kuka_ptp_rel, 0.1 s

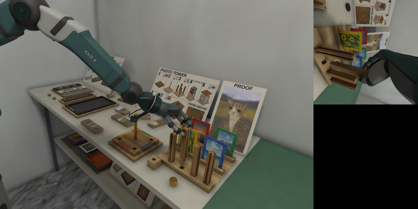R joints 100 54 83 -18 -62, -90 -745 178, -62 -47 -63, 58 -81 4, 15, tips 16 29 124, 21 59 125, 4 59 125. Torso joints 745. Base. Camera -644 -469 535, 88 -26 -39, -26 -96 5

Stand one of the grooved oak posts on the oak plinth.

PTP_REL {A1 -0.12, A2 -3.33, A3 5.25, A4 -2.97, A5 0.15}
GRIP(0.0)
